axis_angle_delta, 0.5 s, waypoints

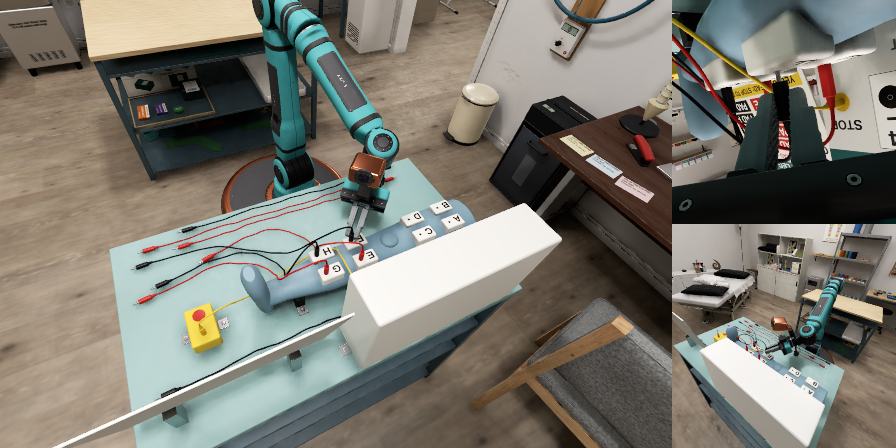R 601 -260 980, 41 -80 -43, 89 46 0, 10. Base. Camera 899 -668 1651, -40 47 -79, 69 72 7

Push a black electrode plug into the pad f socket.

position: 0.0 0.0 -1.5; rotation: 0.68 0.71 -0.16 0.4; gripper: 0.0
base: 0.0 0.0 0.0
